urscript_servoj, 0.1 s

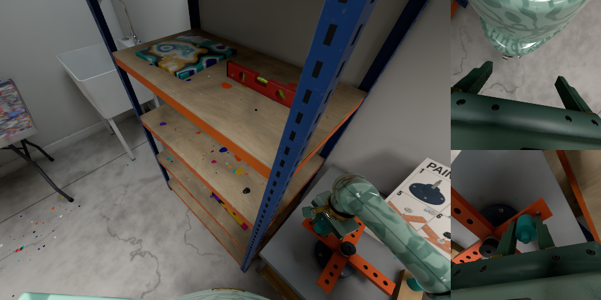R joints 8 39 -26 113 79 -122 142, 331 -278 895, -1 -1 -100, 91 41 -1, 31. L joints 14 16 -130 29 -129 -9 -28, 43 249 544, -9 -24 -97, -95 33 1, 110. Torso joints 457. Base. Camera 110 4 1491, 66 3 -75, 5 -100 0
servoj([0.1385, 0.6730, -0.4591, 1.9770, 1.3773, -2.1259, 2.4870]) # right
rq_move(184) # right
servoj([0.2451, 0.2861, -2.2696, 0.5064, -2.2456, -0.1572, -0.4936]) # left
rq_move(0) # left
set_torso([0.457])
set_base([0.000, 0.000, 0.0000])

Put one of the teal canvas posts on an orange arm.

servoj([0.1314, 0.6636, -0.4608, 1.9566, 1.3460, -2.0975, 2.4580]) # right
rq_move(206) # right
servoj([0.2456, 0.2864, -2.2691, 0.5076, -2.2458, -0.1560, -0.4945]) # left
set_base([0.000, 0.000, 0.0002])
